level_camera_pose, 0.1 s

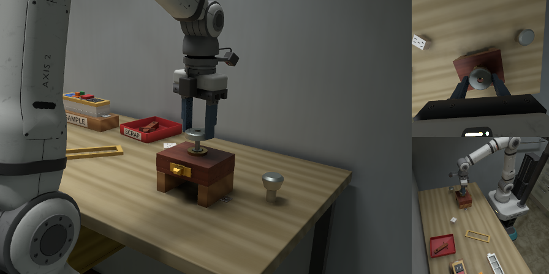R -7 253 820, 0 100 -1, 73 -1 -68, 54. Camera 393, 1 31 95, 100 -4 0
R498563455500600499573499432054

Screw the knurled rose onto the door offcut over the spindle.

R498564455500600499573499432040
